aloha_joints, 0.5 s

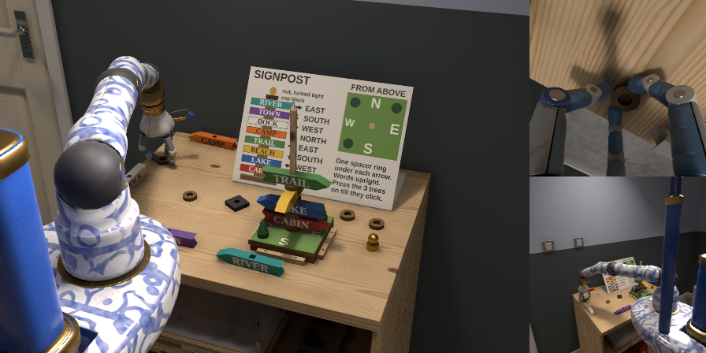R joints -25 83 -9 31 5 57 -157, 701 253 776, 17 0 -99, -99 0 -17, 28, tips 0 -18 144, 22 9 145, -23 9 145. Torso joints 558. Base. Camera -708 -616 1666, 80 32 -51, 37 -93 -2
[-0.439, 1.457, -0.149, 0.534, 0.089, 0.997, -2.745, 0.20, 0.000, -0.018, 0.144, 0.022, 0.009, 0.145, -0.023, 0.009, 0.145, 0.558, 0.000, 0.000, 0.000]

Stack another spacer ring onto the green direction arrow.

[-0.443, 1.262, -0.155, 0.744, 0.094, 0.996, -2.674, 0.09, 0.000, -0.018, 0.143, 0.013, 0.007, 0.142, -0.013, 0.007, 0.142, 0.558, 0.000, 0.000, 0.000]
